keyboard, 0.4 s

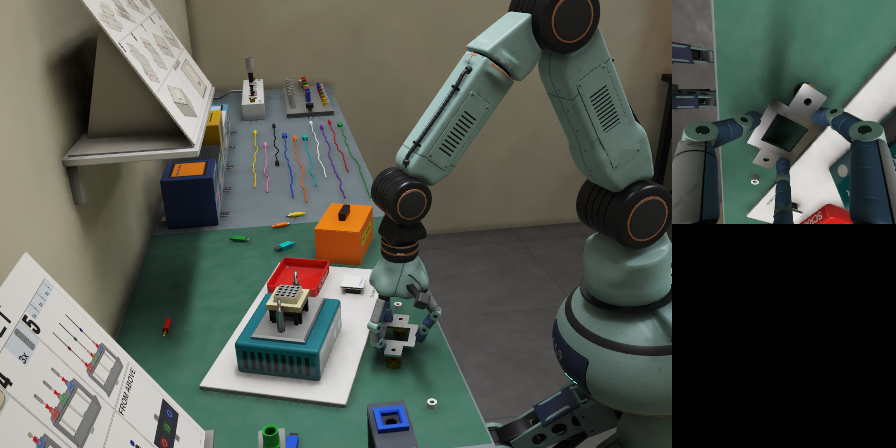R 79 634 923, -2 100 1, -98 -2 21, 65, tips 0 -37 145, 37 21 146, -37 20 146. Base. Camera 1469, -2 42 91, 100 4 0

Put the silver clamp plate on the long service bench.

> f13 x15
